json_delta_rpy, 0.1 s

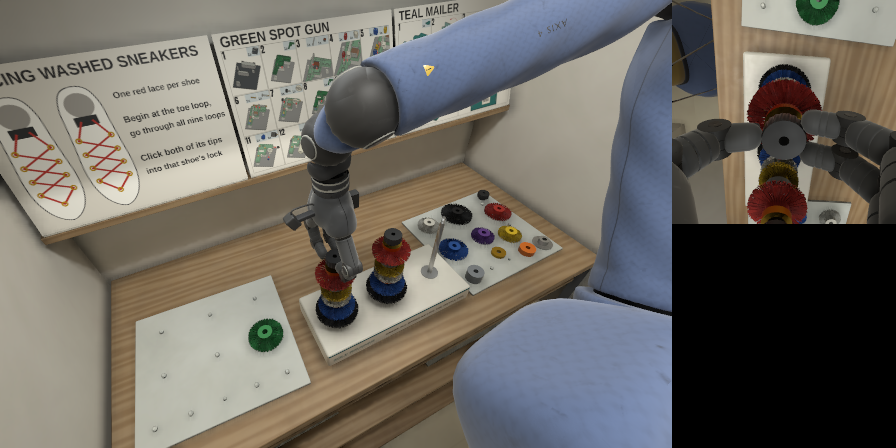R 508 -102 1045, -1 0 -100, 99 -14 -1, 31, tips 0 -30 158, 15 23 160, -15 25 160. Base. Camera 152 131 1542, 61 -41 -68, -57 -82 -2

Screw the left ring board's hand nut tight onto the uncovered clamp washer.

{"arm": {"position": {"x": 0.0, "y": 0.9, "z": 0.3}, "rotation": {"roll": 0.0, "pitch": 0.0, "yaw": -2.0}, "grip": 0.09, "thumb": {"thumb_x": 0.0, "thumb_y": 2.7, "thumb_z": -2.1}, "index": {"index_x": 0.0, "index_y": -2.2, "index_z": -2.0}, "middle": {"middle_x": 0.0, "middle_y": -2.8, "middle_z": -1.2}}}
